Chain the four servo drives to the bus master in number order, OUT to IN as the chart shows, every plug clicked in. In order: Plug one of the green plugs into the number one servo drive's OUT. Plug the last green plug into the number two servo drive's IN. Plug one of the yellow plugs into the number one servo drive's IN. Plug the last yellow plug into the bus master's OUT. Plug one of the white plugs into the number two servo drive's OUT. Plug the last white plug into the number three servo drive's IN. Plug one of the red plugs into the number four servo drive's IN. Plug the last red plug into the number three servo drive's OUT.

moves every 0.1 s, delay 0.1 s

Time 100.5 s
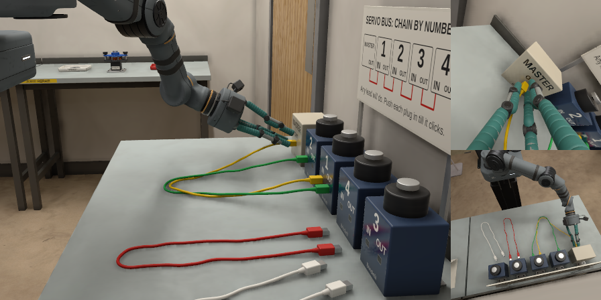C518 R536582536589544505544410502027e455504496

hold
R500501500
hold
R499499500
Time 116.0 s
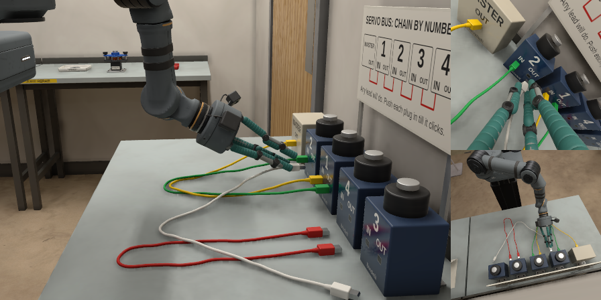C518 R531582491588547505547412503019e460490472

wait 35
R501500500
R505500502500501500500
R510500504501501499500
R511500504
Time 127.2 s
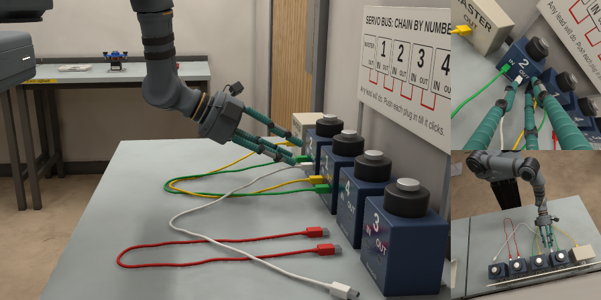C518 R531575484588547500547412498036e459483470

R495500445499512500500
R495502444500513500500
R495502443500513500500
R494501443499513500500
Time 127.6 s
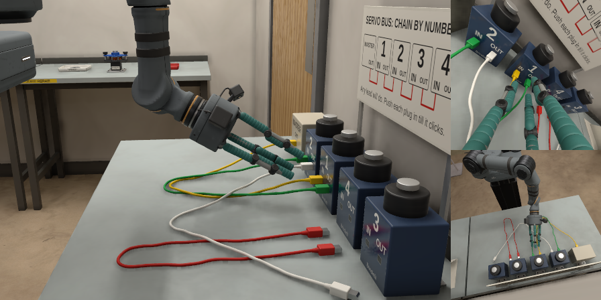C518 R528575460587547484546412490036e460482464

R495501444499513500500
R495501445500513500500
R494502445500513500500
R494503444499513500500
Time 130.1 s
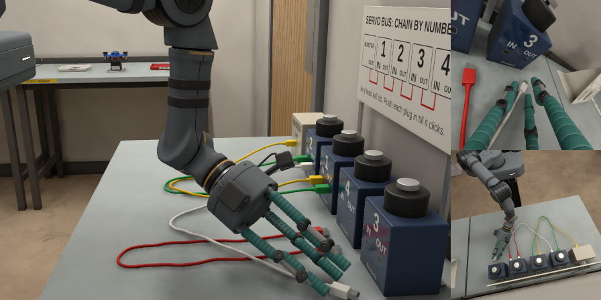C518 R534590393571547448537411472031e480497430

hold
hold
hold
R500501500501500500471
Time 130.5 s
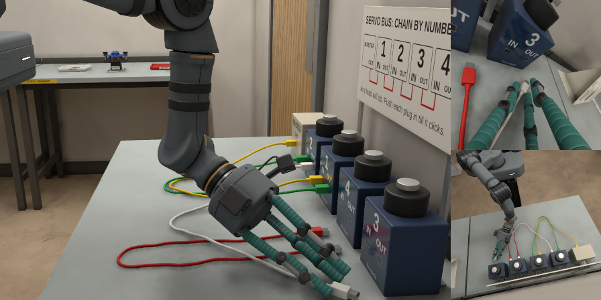C518 R534591393571547448538412472029e479498430

hold
R500500500
hold
hold
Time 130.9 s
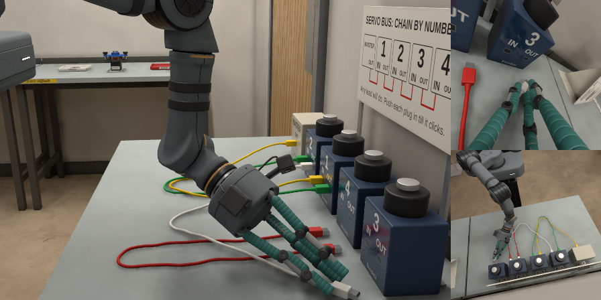C518 R534591393571547448538412472020e479498430

hold
hold
hold
hold
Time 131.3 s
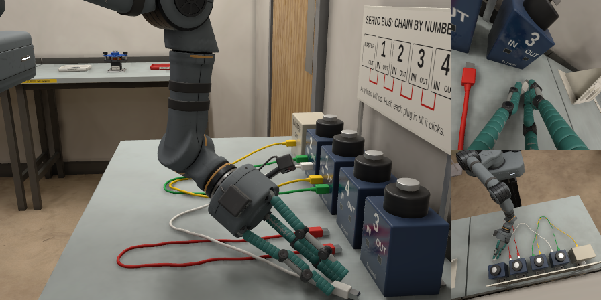C518 R534591393571547448538412472019e479497430

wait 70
R497492500
R494485500499499500500
R493483502499498500500
R495485504500496500500
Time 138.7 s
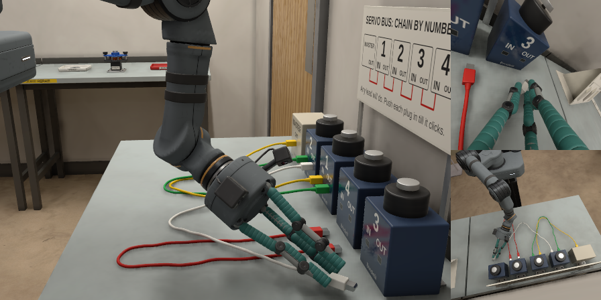C518 R532586393572547449538412473019e478493430

R498490506500490500500
R499494506499484500500
R500495507500481499500
R500496508501481500500
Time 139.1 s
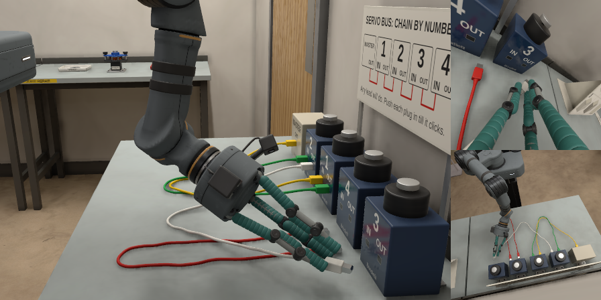C518 R531582396581547465543412481019e476489425

R500497510500481500500
R500498510500481500500
R500498510500481500500
R501498509501481500500
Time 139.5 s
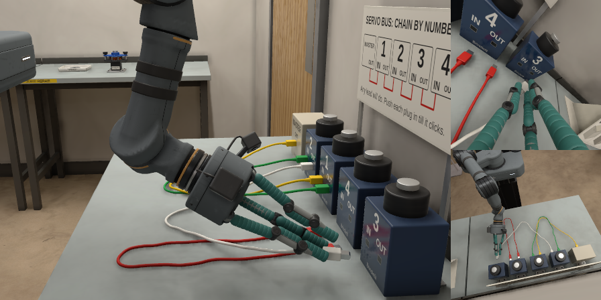C518 R531581401588547488546412494019e475489413

R504499509501483500500
R506500508500487500500
R509502508500493500500
R512502507
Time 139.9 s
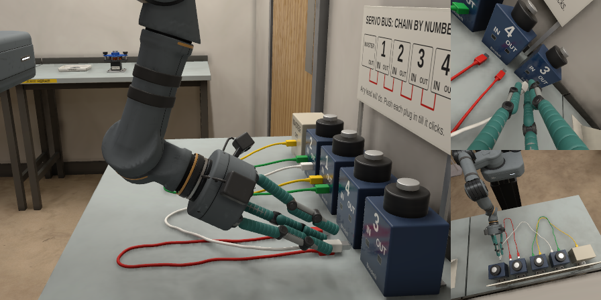C518 R534581404588547505547412502019e478489403

R508502504
hold
hold
hold
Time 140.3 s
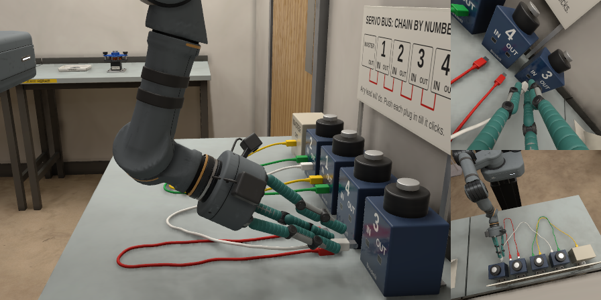C518 R536582405588547505547412502019e478489403

hold
hold
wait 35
R506500502
R511500504501499500500
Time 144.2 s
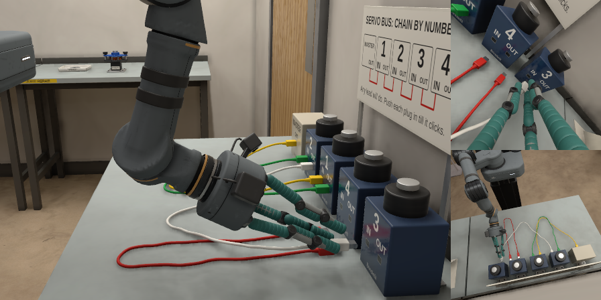C518 R537582406588547505547412502019e479489404

R512500503
R509500501
R508500501
R508500501
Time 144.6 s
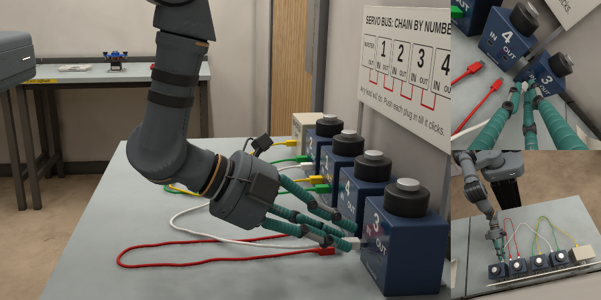C518 R541582406588547506547412502019e480489403

R510500501
R512500501
R513500501
R515499502
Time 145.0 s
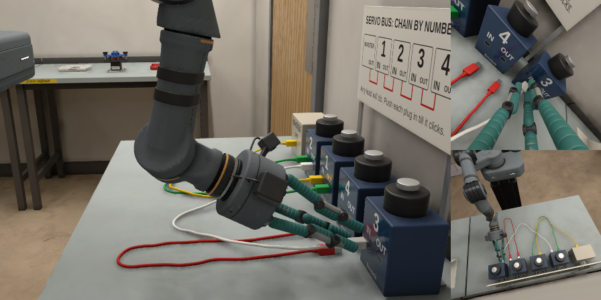C518 R543582407588548506548412502019e482488402

R512499501
R511499501
R507499501500500497500
R503499501
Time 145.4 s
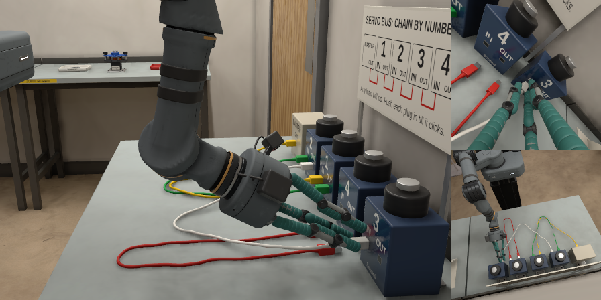C518 R544582407587548506548412502019e482488402

R500499501
R498499500
hold
hold
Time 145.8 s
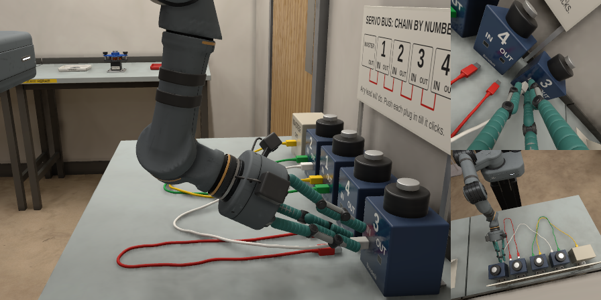C518 R543582407588546506546411502019e481489402

hold
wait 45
R498500500500500500517
hold
hold
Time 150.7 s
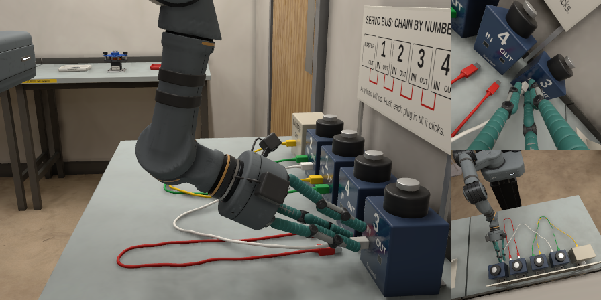C518 R543582407588546506546411502025e481489403

R499500500
hold
hold
R499498500
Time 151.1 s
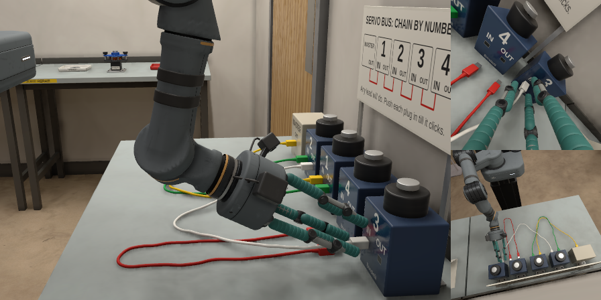C518 R543582407588546506546411502036e481489403

R495494500
R490489500
R483485503
R478485510500499500500
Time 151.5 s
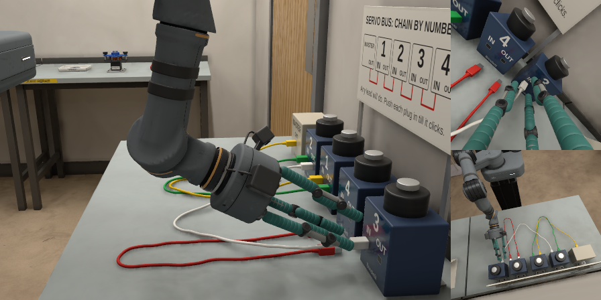C518 R538577407588547506547412502036e479485404

R474490522
R472498531499498500500e484502539
R471504535499497499500e482508544
R473508534
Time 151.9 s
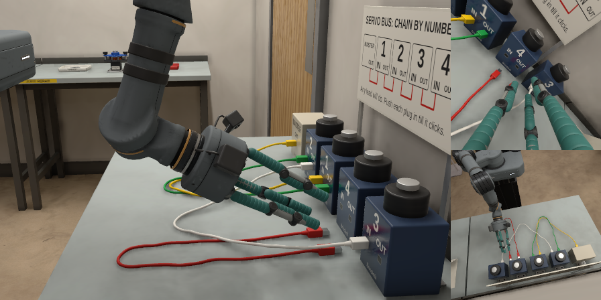C518 R527576419588547509546412504036e473484418

R477511529500498500500
R482511522
R488510515500499500500
R493507510500499500500
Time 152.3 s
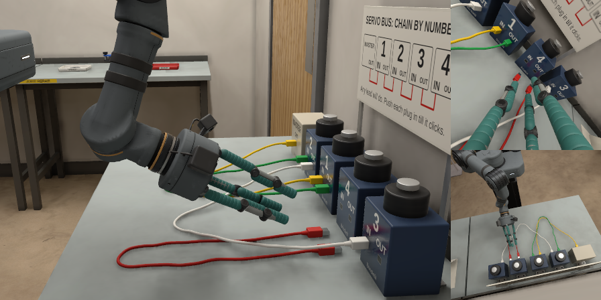C518 R519580429588546511546411505036e465489431

R496504505
hold
hold
R507503501
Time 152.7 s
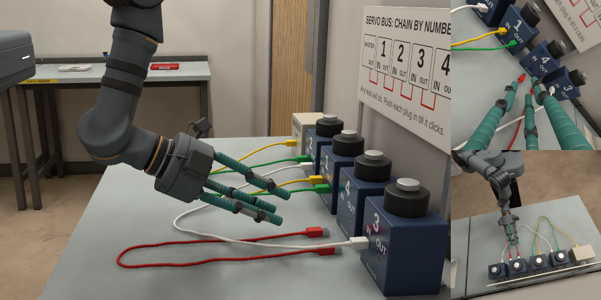C518 R518581430588546511546411505036e464490432

R514507503
R521511506
R524514507
R521513505
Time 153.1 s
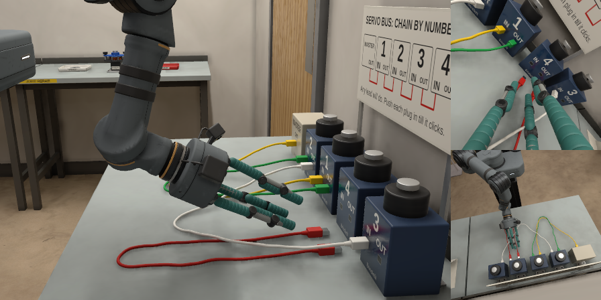C518 R526585432588546511546411505036e469493431

R516511503
R512510502
R509509502500500501493
R505506501
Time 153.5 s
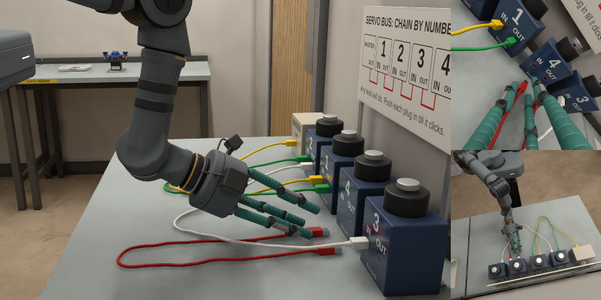C518 R532590433588546511546411505036e472497429

R501504500500500500500
hold
hold
hold
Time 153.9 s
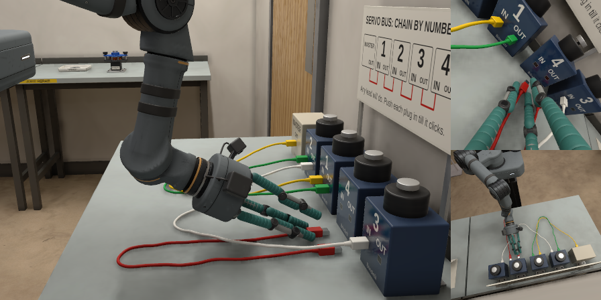C518 R532591433588546511546411505029e473498429

R500500500500500500471
hold
hold
hold
hold
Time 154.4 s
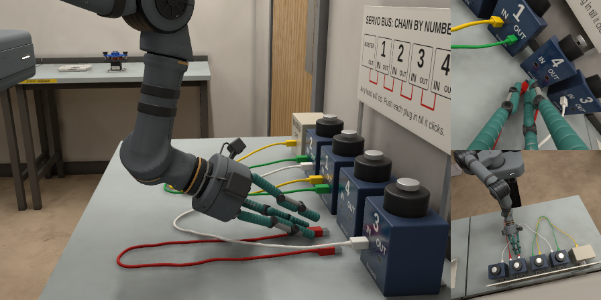C518 R532591433588546511546411505020e473498429

hold
hold
hold
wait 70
R497495500
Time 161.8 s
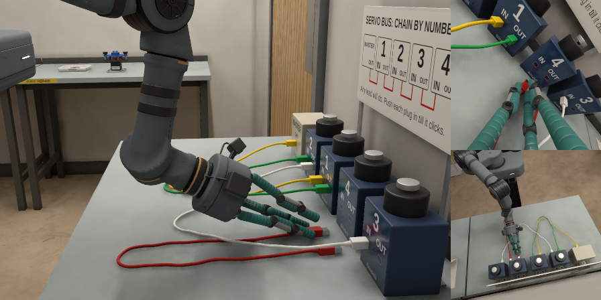C518 R532591433588546511546411505019e473498429

R495489500
R492482501500501500500
R493477503500503500500
R501481507500504500500
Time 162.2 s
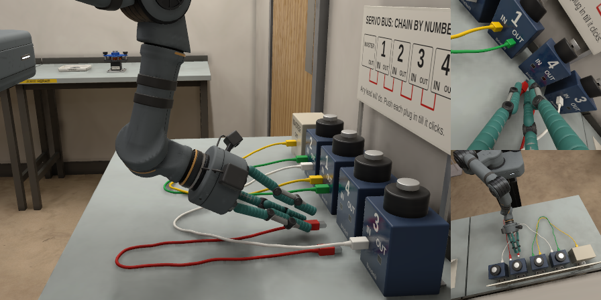C518 R530585434588547510546412505019e470491431

R509490511500505500500
R512498509500504499500
R511501506
R506501502
